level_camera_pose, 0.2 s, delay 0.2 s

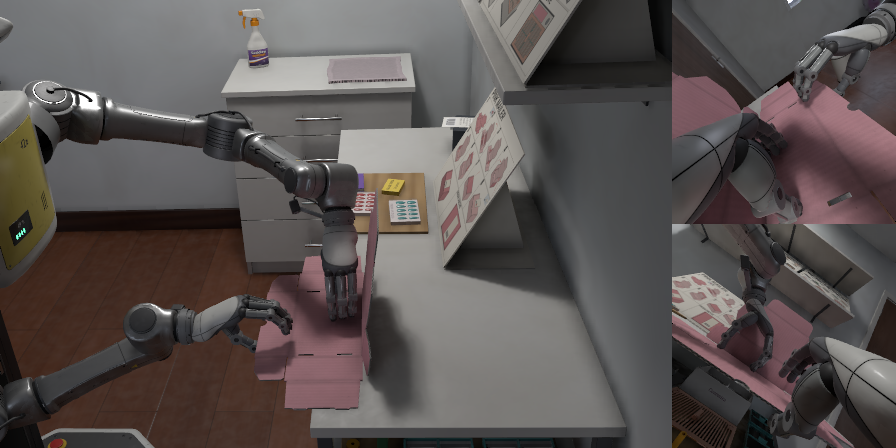R -155 844 1116, 79 61 1, 61 -79 1, 55, tips 13 15 134, 24 86 136, 6 87 135, -11 87 131. L -40 841 1216, 0 100 -1, -6 1 100, 74, tips 11 -6 134, 25 -98 136, 6 -94 135, -11 -97 131. Base. Camera 1659, -2 48 88, 100 5 0
R461711529579561501561421501055t500500500i500500500m500500500r500500500 L490710554500600499494501600074t500500500i500500500m500500500r500500500 B500500500

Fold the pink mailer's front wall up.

R462706529576565501565424501052t500502500i500498500m500498500r500498500 L490714555499600500494500600079t499503500i500501500m501495501
